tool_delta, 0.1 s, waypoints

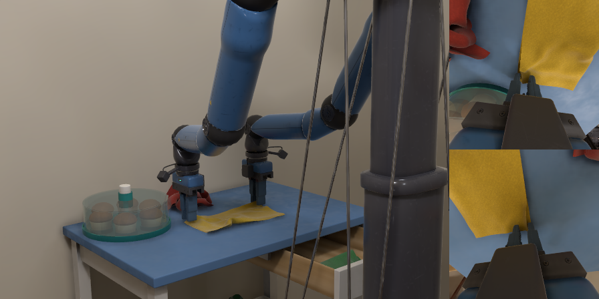R 87 557 1936, 1 100 -1, -56 1 83, 18. L -115 558 1797, 0 100 0, 56 0 -83, 18. Base. Camera 1401, -1 20 98, 100 3 0

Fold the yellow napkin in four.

R500499499500500500500 L500501499500500499500 B500500500
